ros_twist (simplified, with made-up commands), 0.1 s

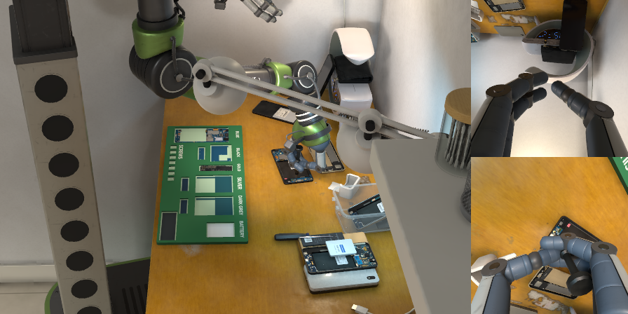R 413 -145 46, -8 14 -99, -55 82 16, 0, tips 0 4 125, 12 -1 128, -12 4 128. L 438 165 303, 71 -29 -64, 35 94 -4, 4, tips 0 11 146, 12 -10 147, -12 -10 147. Base. Camera -116 -1398 1054, 23 78 -58, 96 -28 0

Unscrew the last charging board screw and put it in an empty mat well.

right_twist: {linear: {x: 0.016, y: 0.029, z: 0.009}, angular: {x: 0.04, y: 0.00, z: 1.96}}
right_gripper: {position: 0.000}
right_thumb: {thumb_x: 0.000, thumb_y: 0.000, thumb_z: 0.000}
right_index: {index_x: 0.000, index_y: 0.000, index_z: 0.000}
right_middle: {middle_x: 0.000, middle_y: 0.000, middle_z: 0.000}
left_twist: {linear: {x: 0.000, y: 0.000, z: 0.000}, angular: {x: 0.00, y: 0.00, z: 0.00}}
left_gripper: {position: 0.005}
left_thumb: {thumb_x: 0.000, thumb_y: 0.000, thumb_z: 0.000}
left_index: {index_x: 0.000, index_y: 0.000, index_z: 0.000}
left_middle: {middle_x: 0.000, middle_y: 0.000, middle_z: 0.000}
cmd_vel: {linear: {x: 0.000, y: 0.000}, angular: {z: 0.00}}
